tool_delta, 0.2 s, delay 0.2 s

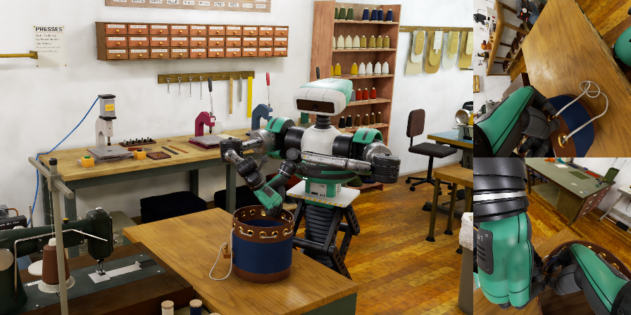R 144 670 1742, 2 91 42, 86 20 -47, 0, tips 15 37 124, 16 56 125, 7 45 63, -10 42 56, -22 42 51. L 157 670 1774, 4 84 -54, 83 -33 -44, 1, tips 15 -35 124, 16 -58 126, 7 -45 63, -10 -43 56, -22 -42 51. Base. Camera 1708, 0 25 97, 100 -2 0

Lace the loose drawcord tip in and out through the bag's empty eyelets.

R500500500500500500501t501512496i502487495m500500500r500500500l500500500 L500500500500500500504t500502500i499496500m500502503r500502503l500501502 B500500500
